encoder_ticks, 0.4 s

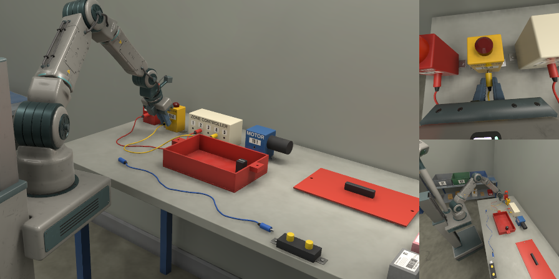R joints -16 48 -21 92 23 14 1, 729 -14 847, 49 -14 -86, -27 -96 0, 14. Torso joints 490. Base. Camera -874 -802 1470, 87 33 -36, 37 -93 5
1863,2596,1805,3097,2306,2203,2057,14,490,0,0,2048

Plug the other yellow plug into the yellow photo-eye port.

1873,2618,1803,3054,2304,2225,2059,0,490,0,0,2048
